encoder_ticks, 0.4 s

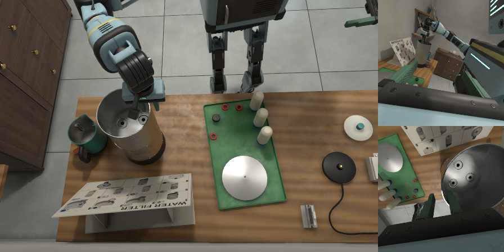R joints 115 63 -94 88 -84 100 33, 469 -430 352, 1 -1 -100, -12 -99 1, 30. L joints 39 47 -1 123 -48 72 -30, 324 181 470, -7 -99 -9, -99 6 12, 110. Torso joints 512. Base. Camera 869 -331 1148, -37 1 -93, 18 98 -6
3356,2759,976,3052,1095,3186,2423,30,2486,2584,2039,3450,1501,2872,1708,110,512,0,0,2048

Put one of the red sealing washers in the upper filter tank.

3320,2735,985,3158,1114,3112,2302,34,2483,2583,2039,3449,1501,2873,1706,110,513,0,0,2048
